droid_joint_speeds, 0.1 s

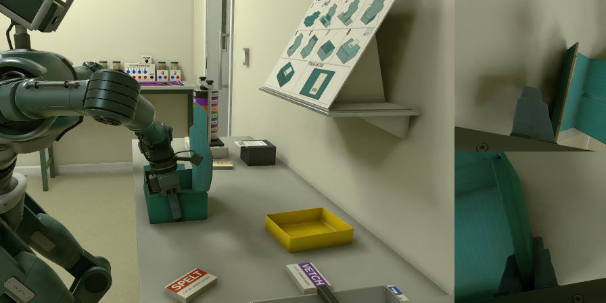R joints 102 49 -124 124 -111 62 79, 401 -198 26, 22 0 -98, 2 -100 1, 9. L joints 93 74 -123 123 -91 24 47, 396 199 29, 31 -59 -75, 1 -79 62, 0. Torso joints 311. Base. Camera 289 -1225 464, 22 94 -26, 97 -23 2

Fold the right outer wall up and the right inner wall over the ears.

[0.00, 0.00, 0.00, 0.00, 0.00, 0.00, 0.00, 0.92, -0.11, -0.18, 0.00, 0.05, -0.44, -0.21, 0.56, 1.00, -0.001, 0.000, 0.000, 0.00]
